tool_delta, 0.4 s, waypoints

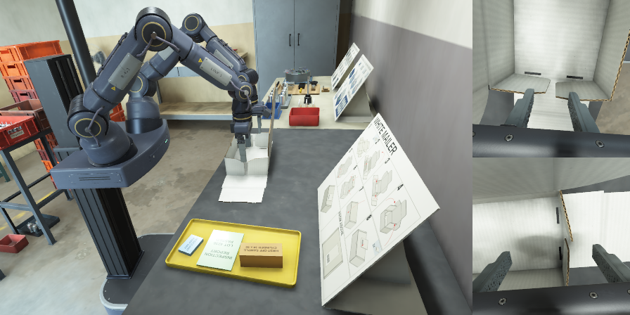R -5 444 911, 1 100 1, -18 1 -98, 110. L 32 455 1125, 4 100 -1, -98 4 18, 46. Base. Camera 541, -4 46 89, 100 9 0

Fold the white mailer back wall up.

R501577470498500500500 L500503513498500500501 B500500500
